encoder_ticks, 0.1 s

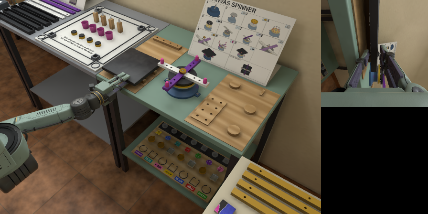R joints -90 66 100 128 10 -40 16, 805 125 30, 100 0 -7, 7 0 100, 28. Torso joints 617. Base. Camera 141 -602 836, 55 44 -71, 61 -79 -1
1022,2796,3191,3506,2167,1595,2231,28,617,0,0,2048

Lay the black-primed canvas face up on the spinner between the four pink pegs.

1031,2797,3185,3500,2163,1593,2231,28,617,0,0,2048
